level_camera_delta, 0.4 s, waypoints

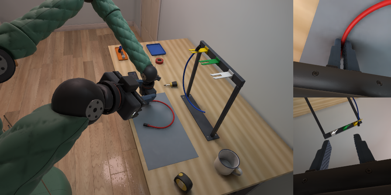R 11 334 365, 57 45 68, -65 -26 71, 45. L 39 777 753, 0 100 0, 53 0 -85, 7. Camera 790, 4 70 71, 100 -5 0

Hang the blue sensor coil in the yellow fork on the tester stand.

R500500500 L500500502500502500493
